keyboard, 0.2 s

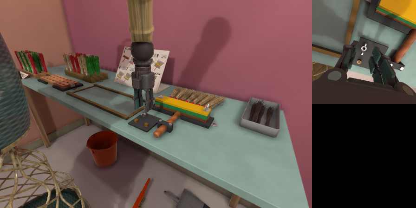R -48 291 564, 0 100 0, 86 0 -51, 40. Base. Camera 355, 1 45 89, 100 -2 0

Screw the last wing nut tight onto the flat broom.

> f13 w1 e2
